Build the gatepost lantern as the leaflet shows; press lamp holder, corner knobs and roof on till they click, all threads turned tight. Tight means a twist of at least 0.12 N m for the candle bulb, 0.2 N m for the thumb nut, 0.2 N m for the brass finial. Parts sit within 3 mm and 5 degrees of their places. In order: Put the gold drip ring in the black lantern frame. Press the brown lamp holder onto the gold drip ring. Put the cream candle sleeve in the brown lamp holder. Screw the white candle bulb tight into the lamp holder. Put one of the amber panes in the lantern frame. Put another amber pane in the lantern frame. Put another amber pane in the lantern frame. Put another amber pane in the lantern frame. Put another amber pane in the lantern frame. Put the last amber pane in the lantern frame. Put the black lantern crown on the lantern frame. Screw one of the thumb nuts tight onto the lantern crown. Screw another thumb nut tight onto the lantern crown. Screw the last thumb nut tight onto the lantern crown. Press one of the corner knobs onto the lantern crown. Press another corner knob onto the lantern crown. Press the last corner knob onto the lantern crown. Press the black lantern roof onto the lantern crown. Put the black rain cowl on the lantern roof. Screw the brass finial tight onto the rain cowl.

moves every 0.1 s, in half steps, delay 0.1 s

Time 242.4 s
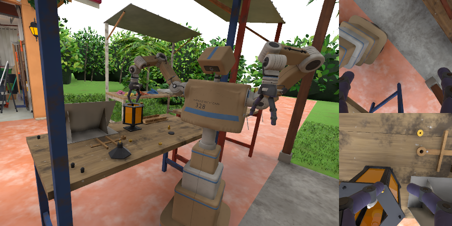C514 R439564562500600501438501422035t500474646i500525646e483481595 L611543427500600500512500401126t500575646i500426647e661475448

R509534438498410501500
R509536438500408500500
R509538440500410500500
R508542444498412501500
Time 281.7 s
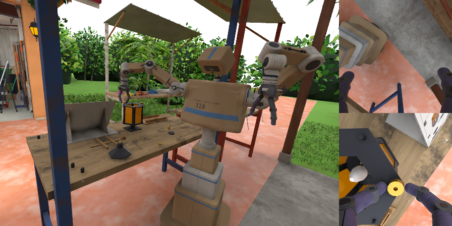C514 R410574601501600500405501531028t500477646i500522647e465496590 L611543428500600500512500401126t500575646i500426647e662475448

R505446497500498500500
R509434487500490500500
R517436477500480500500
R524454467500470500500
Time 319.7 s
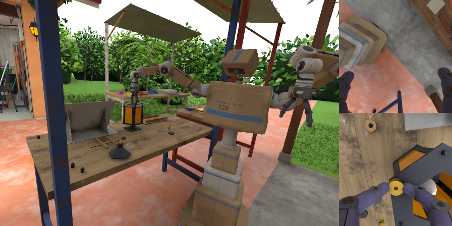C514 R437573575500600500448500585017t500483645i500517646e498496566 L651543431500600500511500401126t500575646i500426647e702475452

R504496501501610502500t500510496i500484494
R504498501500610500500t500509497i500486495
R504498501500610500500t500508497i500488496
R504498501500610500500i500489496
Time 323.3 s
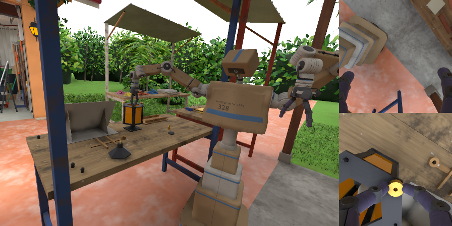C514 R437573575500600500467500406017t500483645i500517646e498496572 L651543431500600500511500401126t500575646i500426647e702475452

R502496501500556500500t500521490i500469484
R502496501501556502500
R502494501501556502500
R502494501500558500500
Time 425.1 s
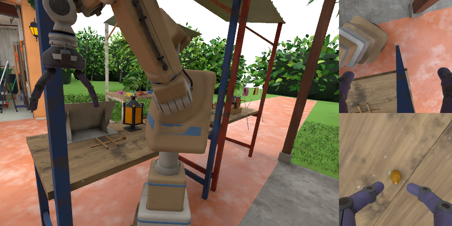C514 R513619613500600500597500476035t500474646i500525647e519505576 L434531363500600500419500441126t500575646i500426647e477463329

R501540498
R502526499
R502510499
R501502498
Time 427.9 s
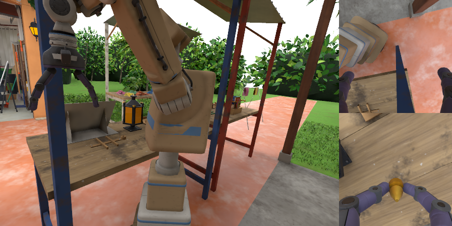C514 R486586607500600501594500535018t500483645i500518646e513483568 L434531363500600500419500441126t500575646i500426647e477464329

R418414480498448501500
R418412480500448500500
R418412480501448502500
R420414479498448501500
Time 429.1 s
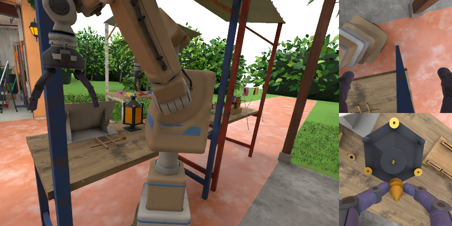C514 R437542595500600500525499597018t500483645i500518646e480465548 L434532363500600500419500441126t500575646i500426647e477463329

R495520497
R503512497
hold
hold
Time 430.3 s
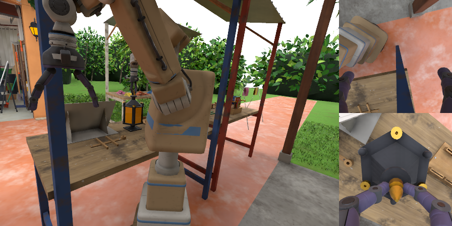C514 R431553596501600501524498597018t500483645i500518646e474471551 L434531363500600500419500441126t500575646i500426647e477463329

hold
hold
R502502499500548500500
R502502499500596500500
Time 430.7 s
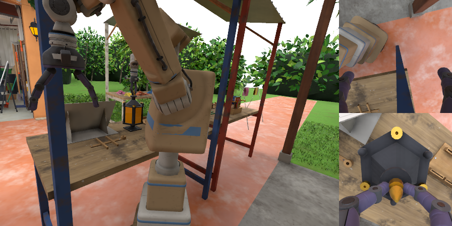C514 R431553596501600502528498596018t500483645i500518646e474471551 L434531363500600500419500441126t500575646i500426647e477463329

R502502499500612500500
R502504499500614500500
R502504499500616500500
R502504499500616500500t500511496i500481492
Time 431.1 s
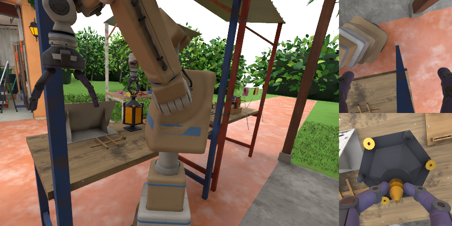C514 R430553596502600501590498544018t500483645i500518646e473474554 L434531363500600500419500441126t500575646i500426647e477463329

R502504499500616500500
R502504499500616500500e490528517
R504504499500618500500
R504504499498616501500e496514507
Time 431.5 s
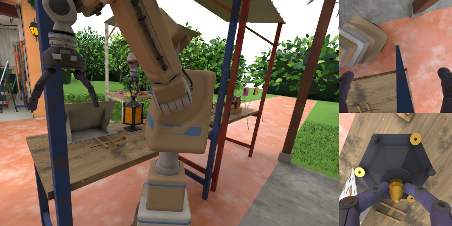C514 R430553596501600499592499462018t500484645i500518646e472478557 L434531363500600500419500441126t500575646i500426647e477463329

R501504498498616501500
R501502498500616500500e501504504
R502504499500614500500e505498503
R502504499500616500500
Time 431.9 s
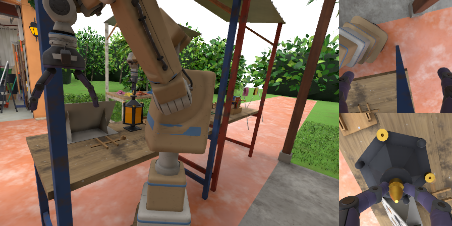C514 R431553596500600499531499405018t500483645i500518646e472480558 L434531363500600500419500441126t500575646i500426647e477463329

R504502499498614501500e507502504
R502504499498614501500e509500502
R502504499500614500500e506498500
R503502497500616500500 L502498499
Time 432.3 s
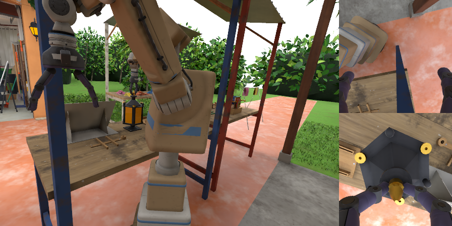C514 R431553596499600499449498414018t500483645i500518645e474480559 L434532363500600500419500441126t500575646i500426647e477463329

R502502499501616502500e508502506
R502504499501618502500e507498502
R504502499498616501500e504498499
R504502499498616501500
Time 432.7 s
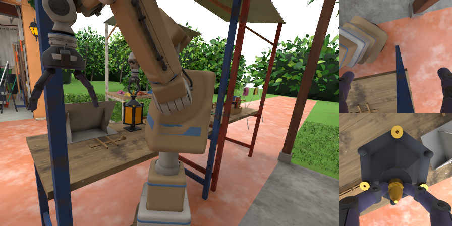C514 R431553596498600501402498482018t500483645i500517645e476479559 L434532363500600500419500441126t500575646i500426647e477463329

R502504499500616500500e499504502
R504504499501616502500t500509497i500486495e500498500
R503500497501614502500t500503499i500495499e498500499
R504498499500608500500t500499500i500501500
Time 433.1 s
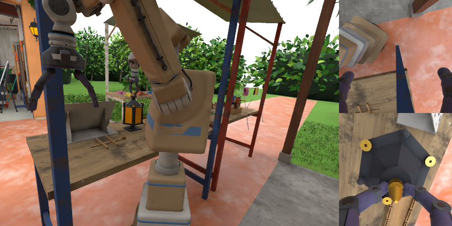C514 R431553596499600502421498562018t500483645i500517645e476479559 L434532363500600500419500441126t500575646i500426647e477463329

R502500499500570500500t500497500i500503500
R502500499500526500500t500496500i500503500
R503498497t500498500
Ri500501500
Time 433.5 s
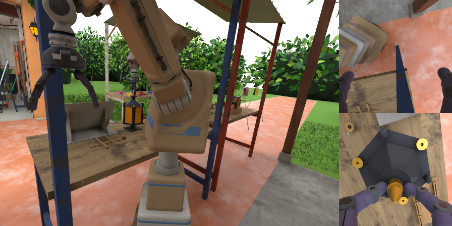C514 R431554596500600502453498588025t500479646i500521646e474480560 L434531363500600500419500441126t500575646i500426647e477464329

R503494497501492502500t500499500
R503494497500452500500t500498500i500501500
R503496497500410500500i500502500
R501494498500390500500i500502501
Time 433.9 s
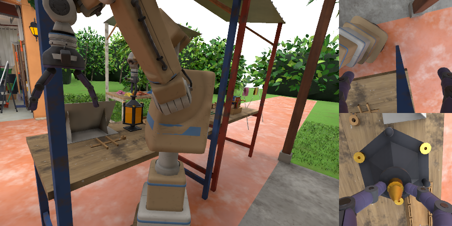C514 R431554596500600502433498574028t500477646i500522646e475479559 L434531363500600500419500441126t500575646i500426647e477464329

R503494497500388500500
R503494497499386498500
R501494498499384498500e493480479
R501494498500386500500
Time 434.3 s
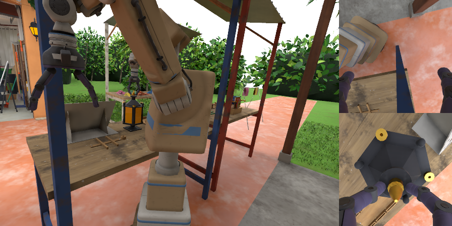C514 R431553596499600501400499501030t500476646i500523647e476476557 L434531363500600500419500441126t500575646i500426647e477464329

R503494497500384500500
R504496499500386500500
R502496499502388499500
R501496498502386499500
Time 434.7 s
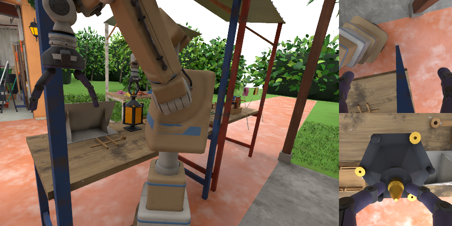C514 R431553596499600500434499425030t500476646i500523647e475472553 L434531363500600500419500441126t500575646i500426647e477463329

R501496498502386499500
R501496498500388500500
R503496497500388500500
R503496497500386500500
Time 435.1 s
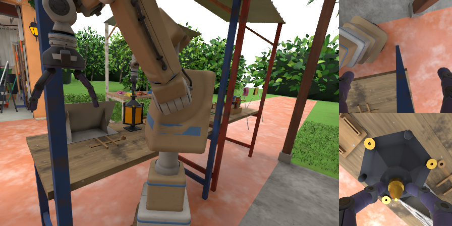C514 R431553596500600500513500401030t500476646i500523647e473470550 L434531363500600500419500441126t500575646i500426647e477463329

R501496498500388500500
R501496498501386502500e498502499
R503496497501388502500
R503498497500388500500e501502502
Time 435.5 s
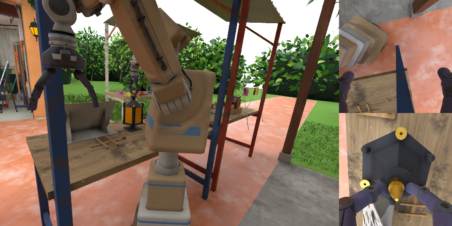C514 R430553596500600500583500444030t500476646i500523647e472469548 L434532363500600500419500441126t500575646i500426647e477463329

R501496498502384499500
R501496498500384500500e499502502
R503496497500384500500
R503496497500388500500e501502502
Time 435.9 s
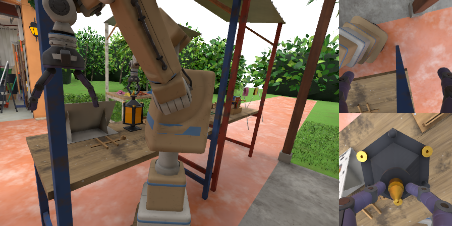C514 R430553596500600500597500526030t500476646i500523647e472469548 L434531363500600500419500441126t500575646i500426647e477463329

R503496497500386500500t500504500i500495500
R501496498500388500500e499504502
R503496497500392500500t500504500i500495500
R503496497500434500500t500501500i500498499
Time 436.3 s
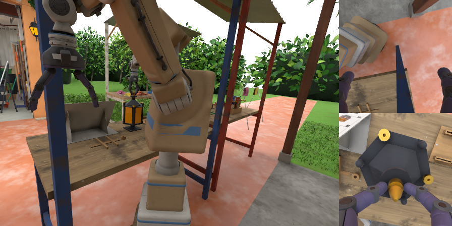C514 R430553596500600500545500589024t500480646i500520647e472469548 L434531363500600500419500441126t500575646i500426647e477463329

R503498497500476500500t500504498i500492497
Rt500509496i500485494
Rt500512496i500481493
R501496498501508502500
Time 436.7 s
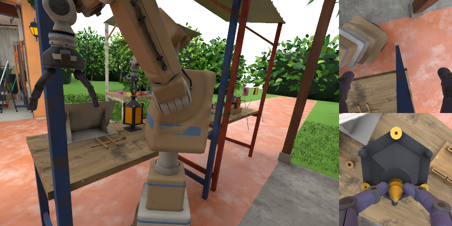C514 R431553596500600500526500596019t500482645i500518646e472469548 L434531363500600500419500441126t500575646i500426647e477463329

R501496498501550502500
R501498498500594500500
R501498498500616500500e505516519
R501500498500618500500
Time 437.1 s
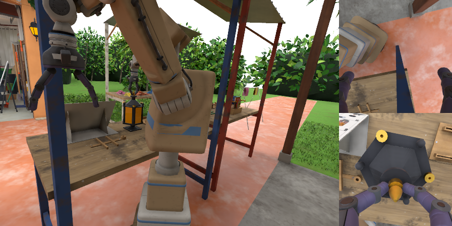C514 R431553596500600500567500574018t500482645i500517646e473469549 L434531363500600500419500441126t500575646i500426647e477463329

R501500498500620500500
R501502498500618500500
R501502498500618500500
R502500499500620500500
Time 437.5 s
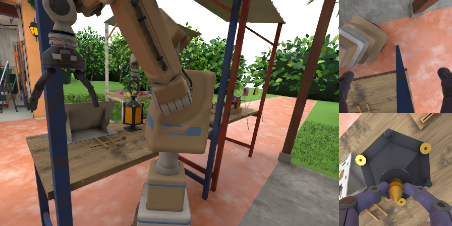C514 R431553596499600500600501495018t500482645i500517646e475472553 L434531363500600500419500441126t500575646i500426647e477464329

R502502499500620500500
R501502498500622500500
R502500499500618500500
R502502499500620500500
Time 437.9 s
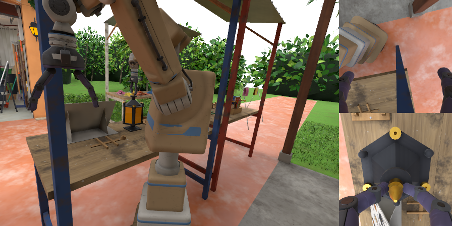C514 R431553596499600501558501419018t500482645i500517646e475476556 L434532363500600500419500441126t500575646i500426647e477464329

R502502499500618500500
R502502499498620501500
R502502499498620501500e492506502
R502502499500620500500
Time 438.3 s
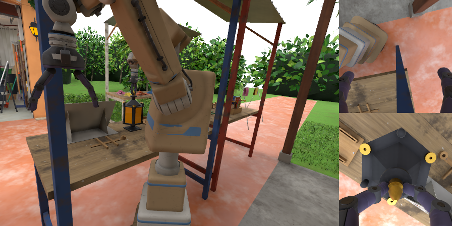C514 R431553596499600500473500404018t500482645i500517646e474480559 L434532363500600500419500441126t500575646i500426647e477464329

R504500499500618500500e498500499
R504500499500618500500e497500497
R502502499500620500500e498500499
R502502499500618500500
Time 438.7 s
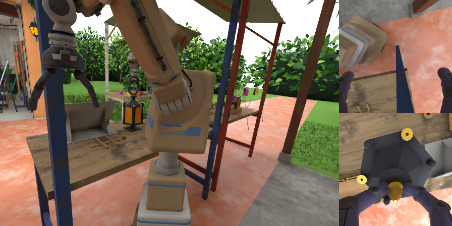C514 R431553596500600500408500460018t500482645i500517646e474479558 L434532363500600500419500441126t500575646i500426647e477464329

R504500499500620500500e496504501
R504500499501620502500t500508497i500487495e500500500
R503498497501622502500t500503499i500495499e500500500
R503496497500610500500t500499500i500501500e495500497
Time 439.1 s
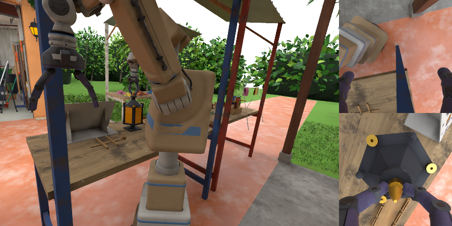C514 R431553596500600500411500546019t500482645i500517646e474479559 L434532363500600500419500441126t500575646i500426647e477463329

R502494499500570500500t500497500i500503500
R501496498500526500500t500496500i500503500
hold
R503496497
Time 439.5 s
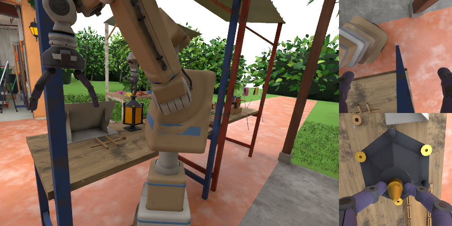C514 R431553596500600500439500579026t500478645i500520646e473479558 L434531363500600500419500441126t500575646i500426647e477463329

R503496497501492502500i500502500
R503496497501452502500t500499500i500502500
R504496499500408500500
R503496497502386499500
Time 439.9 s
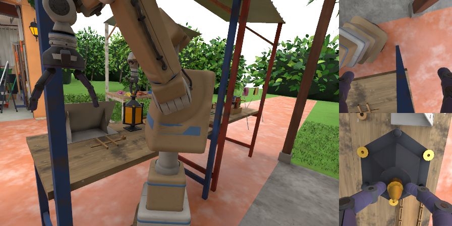C514 R431553596500600500422500562029t500477645i500522646e474479559 L434531363500600500419500441126t500575646i500426647e477463329

R501496498502382499500i500501500
R503496497500384500500
R503496497500384500500
R501496498500382500500
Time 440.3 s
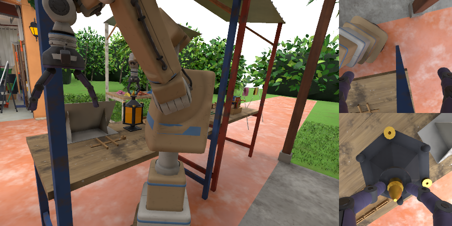C514 R431553596500600500405500468030t500476645i500523646e475474555 L434531363500600500419500441126t500575646i500426647e477463329

R502496499500384500500
R504496499500384500500
R503496497500386500500
R501496498501382502500
